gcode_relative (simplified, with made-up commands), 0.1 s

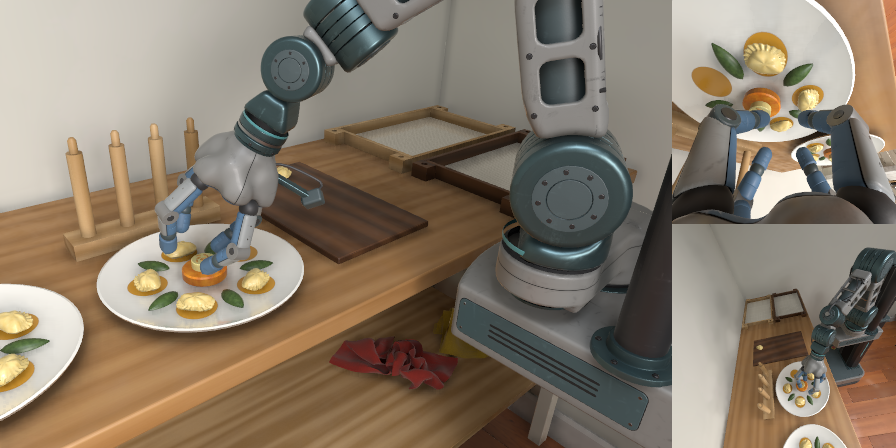R 403 412 83, 35 36 -87, -7 93 36, 57, tips 0 -38 158, 38 0 158, 0 38 158, -38 0 158. Base. Camera -176 720 435, 64 -62 -45, -68 -73 4

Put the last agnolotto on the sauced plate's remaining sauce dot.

G91 G1 X11.2 Y-16.8 Z3.7 A0.1 B0.0 C-4.1 S56.8
